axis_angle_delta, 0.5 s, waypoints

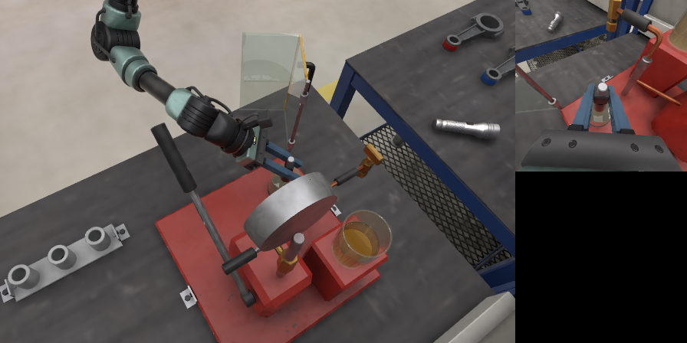R 527 41 119, 53 63 -57, 76 -65 0, 24. Camera 777 -267 798, -37 31 -88, 54 84 7

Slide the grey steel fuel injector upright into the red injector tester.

position: 0.0 0.0 -0.4; rotation: -0.54 0.84 0.07 0.1; gripper: 4.6
